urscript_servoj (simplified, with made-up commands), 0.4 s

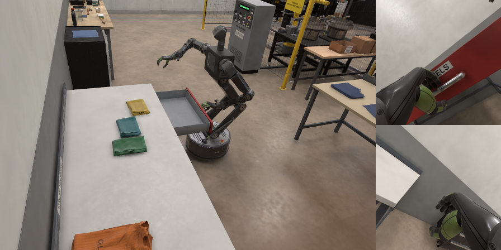R joints 61 83 -75 129 9 -55 85, 492 -347 954, 50 -7 -86, 85 -13 51, 47, tips 15 16 124, 21 78 125, 4 78 125, -13 78 122, -27 80 110. L joints -43 31 -36 103 55 61 -44, 221 189 711, 82 0 -57, -57 -1 -82, 41, tips 15 -19 124, 21 -75 125, 4 -75 125, -12 -75 121, -28 -77 109. Torso joints 386. Base. Camera 1164 2078 2001, -32 -75 -58, -94 34 8
right: servoj([1.0573, 1.4469, -1.3152, 2.2588, 0.1648, -0.9541, 1.4814])
right: rq_move(130)
right: set_thumb([0.015, 0.016, 0.124])
right: set_index([0.021, 0.078, 0.125])
right: set_middle([0.004, 0.078, 0.125])
right: set_ring([-0.013, 0.078, 0.122])
right: set_little([-0.027, 0.080, 0.110])
left: servoj([-0.7470, 0.5496, -0.6312, 1.8015, 0.9527, 1.0716, -0.7609])
left: rq_move(146)
left: set_thumb([0.015, -0.019, 0.124])
left: set_index([0.021, -0.075, 0.125])
left: set_middle([0.004, -0.075, 0.125])
left: set_ring([-0.012, -0.075, 0.121])
left: set_little([-0.028, -0.077, 0.109])
set_torso([0.386])
set_base([0.000, 0.000, 0.0000])

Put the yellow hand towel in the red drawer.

right: servoj([1.0561, 1.4464, -1.3159, 2.2583, 0.1625, -0.9539, 1.4829])
right: rq_move(129)
right: set_thumb([0.015, 0.015, 0.124])
right: set_index([0.021, 0.077, 0.125])
right: set_ring([-0.013, 0.077, 0.122])
right: set_little([-0.027, 0.079, 0.110])
left: servoj([-0.8176, 0.5837, -0.6403, 1.8663, 0.9662, 1.0905, -0.7923])
left: rq_move(141)
left: set_thumb([0.015, -0.018, 0.124])
left: set_middle([0.004, -0.076, 0.125])
left: set_ring([-0.012, -0.076, 0.121])
left: set_little([-0.027, -0.078, 0.109])
